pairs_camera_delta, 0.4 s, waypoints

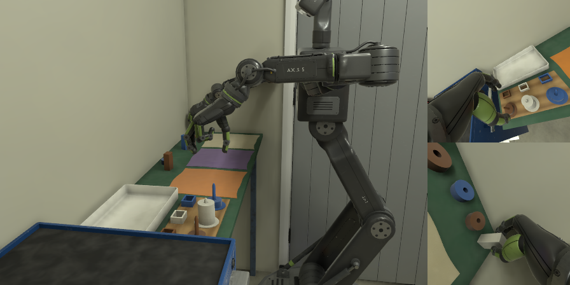R -87 -96 2076, -3 76 65, -99 6 -12, 20, tips 15 29 124, 24 64 125, 6 64 125, -10 43 56, -22 42 51. L -12 15 1014, 2 96 28, 100 -1 -2, 64, tips 15 -7 125, 24 -86 125, 6 -86 125, -10 -40 66, -22 -39 60. Base. Camera 532, -2 -96 -28

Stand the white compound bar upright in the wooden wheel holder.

R: position x=+2 y=-18 z=-8 rotation rx=+0.0 ry=+0.0 rz=-0.1 grip=-15 thumb thumb_x=+2 thumb_y=+17 thumb_z=-5 index index_x=-1 index_y=-9 index_z=-3 middle middle_x=-1 middle_y=-8 middle_z=-3 ring ring_x=+0 ring_y=-1 ring_z=+0 little little_x=+0 little_y=+0 little_z=+0 | L: position x=+0 y=+0 z=-1 thumb thumb_x=+0 thumb_y=+0 thumb_z=+0 index index_x=+0 index_y=+0 index_z=+0 middle middle_x=+0 middle_y=+0 middle_z=+0 ring ring_x=+0 ring_y=+0 ring_z=+0 little little_x=+0 little_y=+0 little_z=+0 | base forward=+0 left=+0 turn_left=+0.0
